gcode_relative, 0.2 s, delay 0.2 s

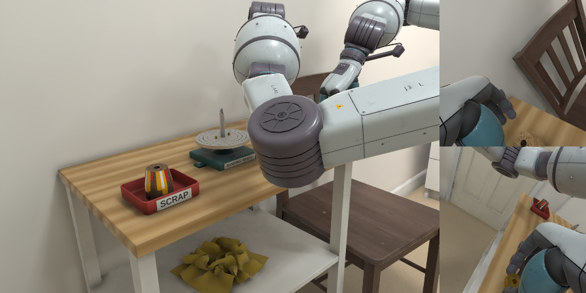R 525 8 63, 1 1 -100, 43 90 1, 19, tips 22 39 153, 30 79 154, 6 78 154. L 754 -46 113, -1 0 -100, -61 79 1, 66, tips 21 -15 153, 30 -101 155, 5 -102 155. Camera 335 946 347, 47 -81 -34, -87 -49 -5

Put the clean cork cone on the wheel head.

T1 G91 G1 X0.0 Y0.1 Z0.0 A0.0 B0.0 C0.0 S4.4
T2 G91 G1 X0.0 Y0.2 Z0.0
